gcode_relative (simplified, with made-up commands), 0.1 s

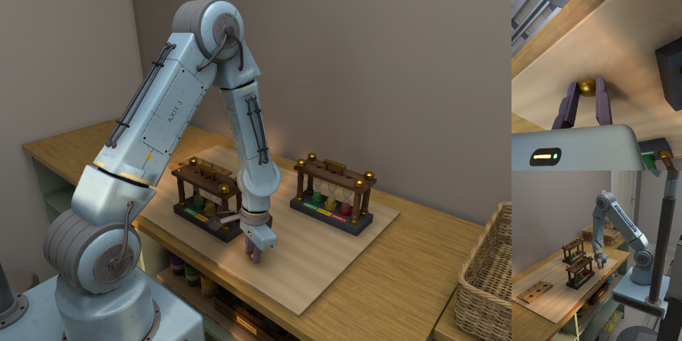R 402 -25 30, -12 4 -99, 35 94 0, 25. Base. Camera -135 -514 614, 67 59 -45, 65 -76 -1

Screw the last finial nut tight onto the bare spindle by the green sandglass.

G91 G1 X-0.3 Y-0.4 Z8.0 A0.0 B0.0 C3.0 S0.1
